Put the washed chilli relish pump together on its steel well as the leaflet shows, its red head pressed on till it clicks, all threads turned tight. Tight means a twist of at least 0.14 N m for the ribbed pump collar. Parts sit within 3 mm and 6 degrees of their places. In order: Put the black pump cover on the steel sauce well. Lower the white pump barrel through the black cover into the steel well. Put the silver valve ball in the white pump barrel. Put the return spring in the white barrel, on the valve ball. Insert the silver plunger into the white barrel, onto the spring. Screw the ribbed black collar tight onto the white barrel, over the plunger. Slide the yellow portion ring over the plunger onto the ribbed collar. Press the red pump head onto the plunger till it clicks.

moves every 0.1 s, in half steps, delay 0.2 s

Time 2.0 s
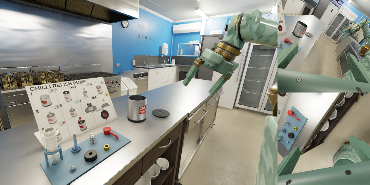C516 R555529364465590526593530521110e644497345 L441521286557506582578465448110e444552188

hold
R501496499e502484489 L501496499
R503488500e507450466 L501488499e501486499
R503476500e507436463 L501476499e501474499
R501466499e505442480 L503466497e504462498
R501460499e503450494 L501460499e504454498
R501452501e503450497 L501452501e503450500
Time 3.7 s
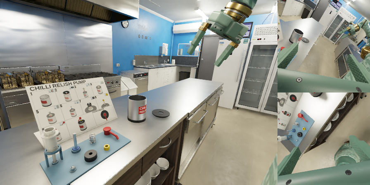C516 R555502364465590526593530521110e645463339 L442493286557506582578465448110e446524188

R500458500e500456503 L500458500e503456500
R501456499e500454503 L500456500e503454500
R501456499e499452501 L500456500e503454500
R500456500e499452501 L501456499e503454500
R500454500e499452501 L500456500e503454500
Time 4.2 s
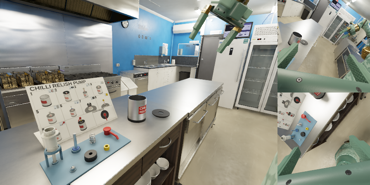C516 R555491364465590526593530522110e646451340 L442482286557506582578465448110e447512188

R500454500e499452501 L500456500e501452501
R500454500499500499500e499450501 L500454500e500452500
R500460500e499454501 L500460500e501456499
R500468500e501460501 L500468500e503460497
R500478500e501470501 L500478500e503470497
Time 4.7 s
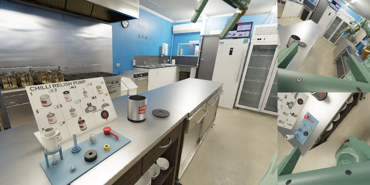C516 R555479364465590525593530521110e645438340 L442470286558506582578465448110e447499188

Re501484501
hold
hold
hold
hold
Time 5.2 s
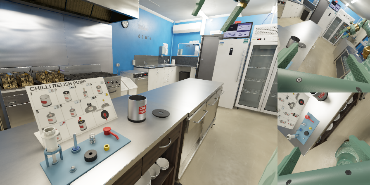C516 R555475364465590525593530521110e645432341 L441466286557506582578465448110e448493187

hold
B502496503
B506486511
B512474522
B517463531
B522454538
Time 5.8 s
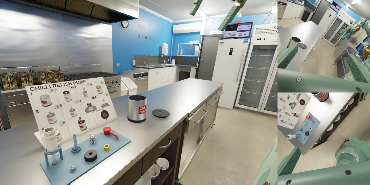C516 R553474366464590525592530524110e645432345 L441466286556506583579466449110e449493189

B526448543
B527445547
B527445547
B526446545
B523452540
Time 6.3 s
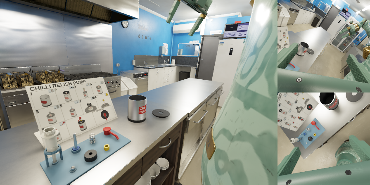C516 R537475395461590519588530537110e633432383 L439466299542506590586465462110e461493201

B519461533
B514471524
B508483514
hold
hold
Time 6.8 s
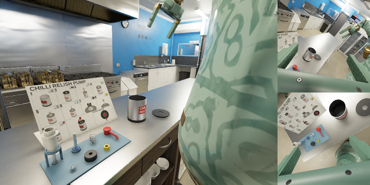C516 R521475416459590513582530548110e616432418 L436466308531507595590465473110e471493214

hold
hold
hold
hold
hold
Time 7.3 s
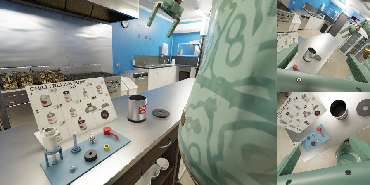C516 R521475415459590514582530548110e615432420 L436466307530506595590465474110e472493215

hold
hold
R494500500501496501500
R483504501504490501500
R470506500507484501500
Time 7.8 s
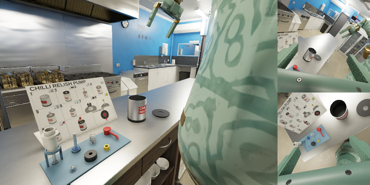C516 R521475415459590514582530549110e615432420 L436466307530506595590465474110e472493215

R457508499509476503500
R443512496510470504500e448522542
R433518495510466507500e439530545
R425522493512462511500
R420526492510462515500
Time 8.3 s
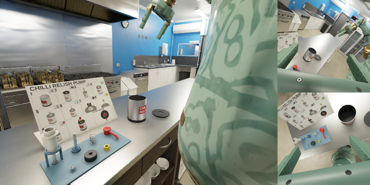C516 R510477414454588511569527567110e606435428 L436466307530506595590465474110e472493215

R419532493508464518500
R419538499505468521500e443608537
R425544510505474524500e453622524
R439552525504484525500e471632508 Le500500500
R453562544504494523500e490638493
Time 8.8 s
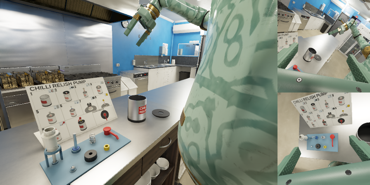C516 R489486414440580500539530587110e589455440 L436466307530506595590465474110e472493215

R475578565504506520500e510644474
R500590582506516514500e531638458
R530604597510524507500e547622443
R562616607511530500500e564606431
R590620606514532491500e574586424
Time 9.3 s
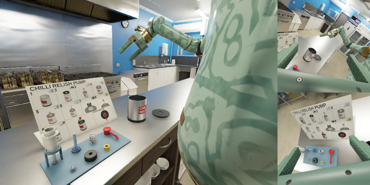C516 R482505430427568504536532588110e588491436 L436466307530506595590465474110e472493215

R615618599515532484500e574566421
R631612589516532480500e574548421
R639602574515530475500e568532424
R634582559512526476500e557518433
R619564542510522477500e547510443
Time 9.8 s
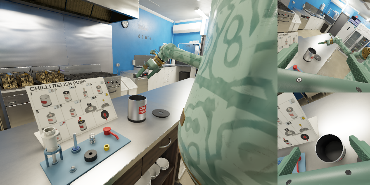C516 R509536456440573532562517577110e606512416 L436466307530506595590465474110e472493215

R594546528509516481500e535506459
R564528519507510487500e523502472
R530512509503506494500
R509504503
hold
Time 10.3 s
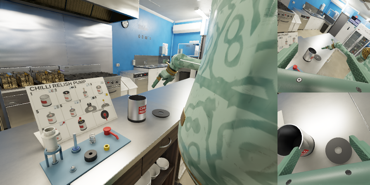C516 R534549465458578546574501567110e618515402 L437466307530506595590465474110e472493215

hold
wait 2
R501516499496500496460
R500538500491500492460
R497568500487500488460
R497592500482500484488e468512520
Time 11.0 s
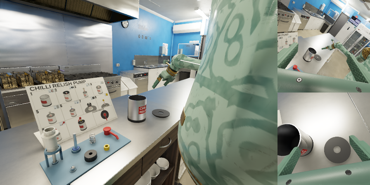C516 R534551465459580545574500567108e618515402 L436466307530506595590465474110e472493215

R499602499481500482500e461516521
R500606497479498481500e456516524
R501604499479498481500e449516526
R499602499479500481500e441518522
R499592499484500485500e444520513
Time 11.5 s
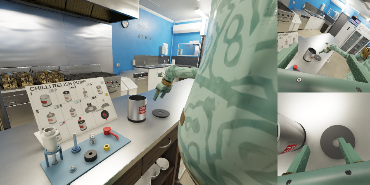C516 R534575466472591531574500567065e609517408 L436466307530506595590465474110e472493215

R500582497488500489500e451522503
R503566497e463520496
R501546499e477516492
R500528500
R500512500
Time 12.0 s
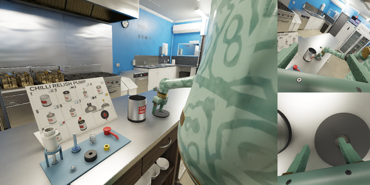C516 R534599466483597519574500567065e595523411 L436466307530506595590465474110e472493215

R500504500
hold
hold
R501498499500500500460
R501498499500500500460
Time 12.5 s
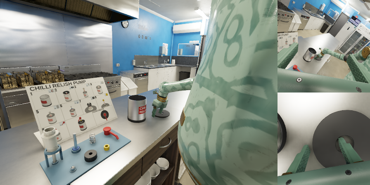C516 R534603466483597519574500567065e593524410 L436466307530506595590465474110e472493215

R500498500500500500460
R500498500500500500490
R500496500500500500490
R500486500500500500490
R501470501
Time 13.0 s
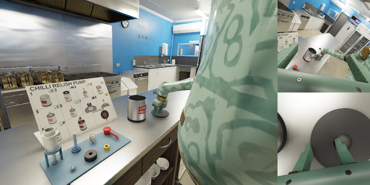C516 R534603466483597519574500567048e593524410 L436466307530506595590465474110e472493215

R500444500
R500420500e530474514
R496406502e528470517
R492402500e523466522
R487404499e517464526
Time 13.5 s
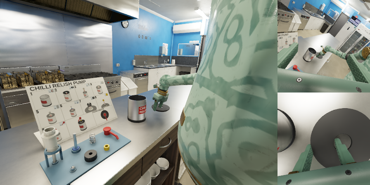C516 R533589466483597519574500567048e598520412 L436466307530506595590465474110e472493215

R480404498e508464529
R466410493500502500500
R449424488
R427450484500504500500
R414476480
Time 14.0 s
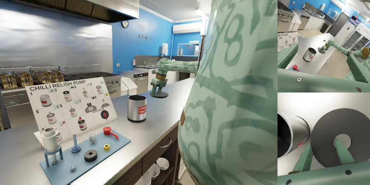C516 R527565464483597519575500567048e602511419 L437466307530506595590465474110e472493215

R410490479500504500500e426506521
R413494479e423516510
R436498481501502501500
R460498487
R481498494
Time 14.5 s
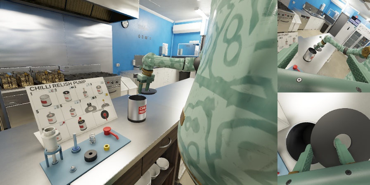C516 R505560459484597519577500564048e585510427 L436466307530506595590465474110e472493215

R496498499
hold
hold
R490498488499500501500
R475498474496500504500
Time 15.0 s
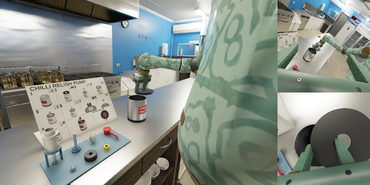C516 R502560458484597520577500564048e580511427 L436466307530506595590465474110e472493215

R459496456492500509500
R449496447489500512500
R457504455492500512500
R474512473493500510500
R490516488
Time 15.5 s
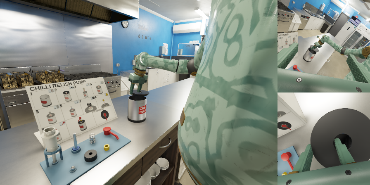C516 R492560449477596514577509563048e575514425 L436466307530506595590465474110e472493215

R500516497e498514490
R507512504
R510506507503500497500
R509506505505500494500
R503508503507500493500
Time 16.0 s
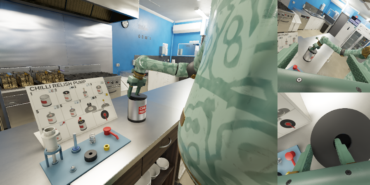C516 R491564447474596512577513563048e574518422 L436466307530506595590465474110e472493215

R501512501508500491500
R500514500510500490500
R500514500507500490500
R499510499504500493500
hold
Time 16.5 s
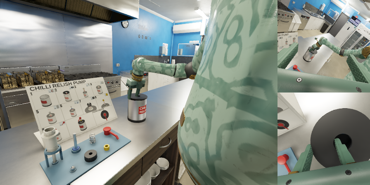C516 R491567447482597519577502564048e572518422 L436466307530506595590465474110e472493215

hold
hold
hold
R501500499501500501514
hold
hold
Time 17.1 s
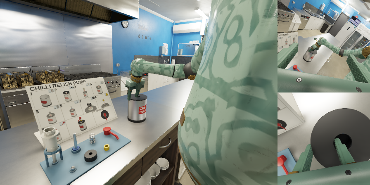C516 R491568447484597520577500563048e570519422 L436466307530506595590465474110e472493215

hold
R500496500
R501484499
R501468493500498500500
R491454475500494503500
R473448453502488504500
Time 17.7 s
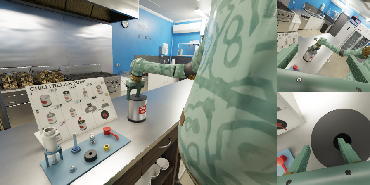C516 R491567447484597520577500564062e571518422 L436466307530506595590465474110e472493215

R455464431503482508500e474512487
R440484417503476511500e465524473
R433494413503474511500e459526470
R433494413505474513500e455524469
R435494412505474513500e455522466
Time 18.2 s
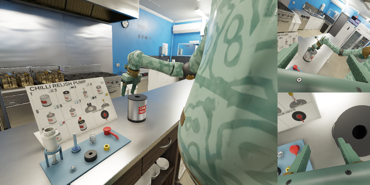C516 R482557433476595519568502573062e566519420 L436466307530506595590465474110e472493215

R433496410505474513500e453520465
R433496410505474513500e452518464
R434494409503474511500e453516462
R436494410503476511500e452512461
R436494410505476513500e452508461
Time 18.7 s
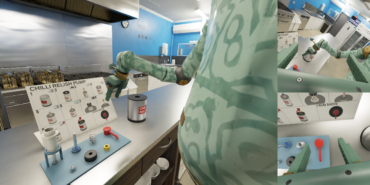C516 R464556409461591516548505588062e554525411 L436466307530506595590465474110e472493215

R436496413505476513500e453504462
R436496413503474511494e453502462
R434496409503474511500
R434494409503474514500
R437494412503474514500
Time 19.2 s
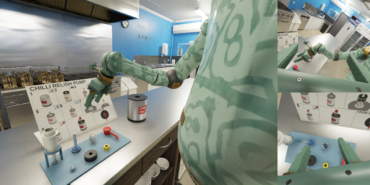C516 R446555385450586510526505596060e540527401 L436466307530506595590465474110e472493215

R439496413505474513500
R439498413505474513500
R442498419503476511500e459486456
R455498437502480510500
R474498460502488507500
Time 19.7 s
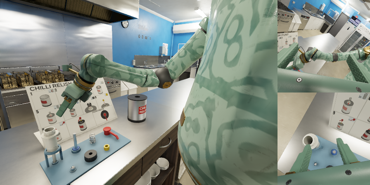C516 R428554361439579500502502600056e526524390 L436466307530506595590465474110e472493215

R489498482500494503500
hold
hold
hold
R499512501499500501496
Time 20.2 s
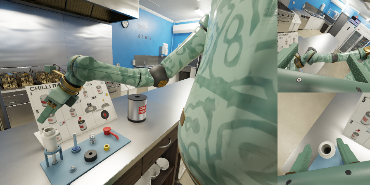C516 R421554351436577494492500600056e521522385 L436466307530506595590465474110e472493215

R496528502
R496548502499500501500
R496558499
R497550500499500501500
R500534500
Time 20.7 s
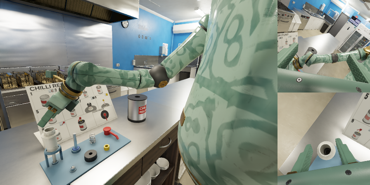C516 R420560352435576494492501600052e521522384 L436466307530506595590465474110e472493215

R503520500
R501508499
R500502500
hold
hold
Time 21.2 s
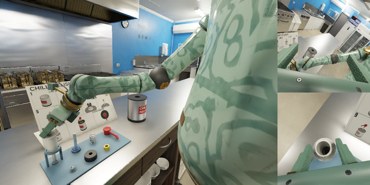C516 R420569351435576493492502600052e522523383 L436466307530506595590465474110e472493215

R501498499500500500460
R503498500500500500460
R501500501500500500460
R500500500500500500490
R500490500500500500490
R500474500500500500490
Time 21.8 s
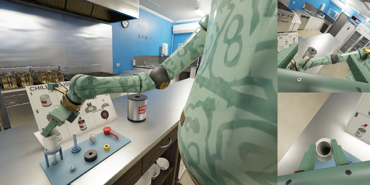C516 R420569351435576493492502600034e522523383 L436466307530506595590465474110e472493215

R500456500
R501440499
R500432500e494494503
R499430501
R503426503
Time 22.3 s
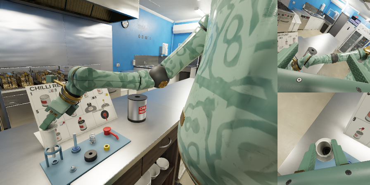C516 R420560351435576493491502600034e521522384 L436466307530506595590465474110e472493215

R506418508
R522422526500506500500
R543432551500516500500
R559448571500524500500
R568468582500526500500e545520537
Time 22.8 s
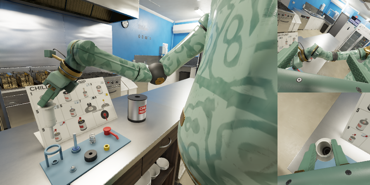C516 R422540354435576494493502600034e519519387 L436466307530506595590465474110e472493215

R570478587499526499500e552522535
R573482589499526499500e555518538
R574482588501526499500e554514539
R572482587501526499500e554510536
R572484587500526497500e554508536
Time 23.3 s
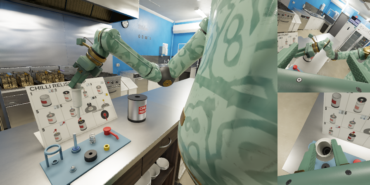C516 R439530375435575508515502599034e532524398 L436466307530506595590465474110e472493215

R575486589499526499500e558504538
R577488591499526499500e564502537
R577490591501526499500e565498536
R577494591501526499500e568494536
R575498589499526499500e571490536
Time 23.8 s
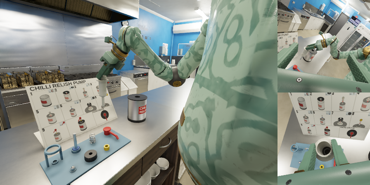C516 R459526398439576522537503593034e548526408 L436466307530506595590465474110e472493215

R577500591499526499500e575486534
R577502591501528499500e575486528
R578504592501528499500e577484523
R580506591500528497500e578484516
R578508586499528499500e575486507
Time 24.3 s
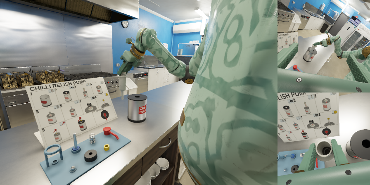C516 R480525422446576536558502582034e567523417 L436466307530506595590465474110e472493215

R578510586500526500500e572490496
R565510574501522499500e556494492
R549508553501518499500e537496493
R528506532e520498496
R512504514500504500500
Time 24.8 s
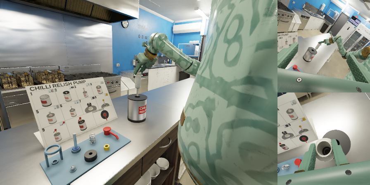C516 R499526444456576547574502567034e586520418 L436466307530506595590465474110e472493215

hold
hold
R493500510501500499500
R484504523
R477516531
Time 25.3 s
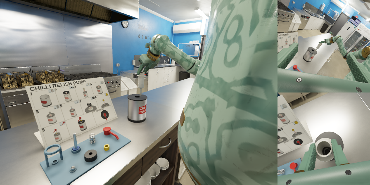C516 R503527448458576549578502563034e589520417 L436466307530506595590465474110e472493215

R477532531503500500500
R486554517e501516482
R496570504e513522471
R503562497e515518475
R503544497
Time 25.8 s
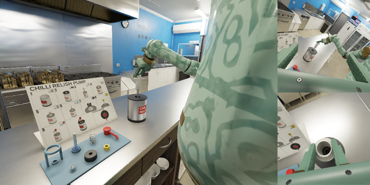C516 R498534455459576550578500563034e586520418 L436466307530506595590465474110e472493215

R500528500
R500520500
R501516499
R501514496
R503512497
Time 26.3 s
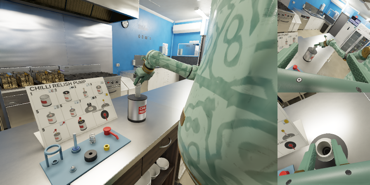C516 R498545455459576550578500563034e589523414 L436466307530506595590465474110e472493215

R503512500
R503512500
R500514500
R500522500
R500532500e501510487
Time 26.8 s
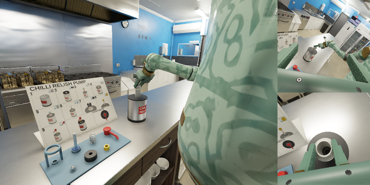C516 R498549454459576550578500563034e590524413 L436466307530506595590465474110e472493215

R501544499e502512483
R501552499e504510484
R501540499e504506490
R501524499e503504494
Re500502497
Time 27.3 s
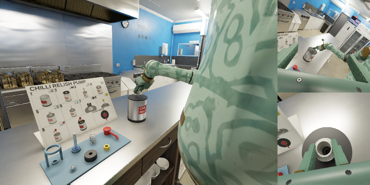C516 R498559455459576550578500563034e590526410 L436466307530506595590465474110e472493215

R501502499
hold
hold
R500500500500500500512
hold
hold
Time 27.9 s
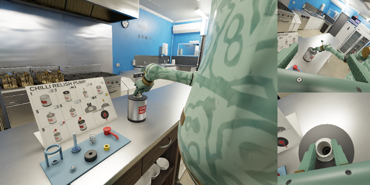C516 R498562454459576551578500563034e590526409 L436466307530506595590465474110e472493215

hold
R505492494
R514482485
R506478462500494500500
R483484430500486500500
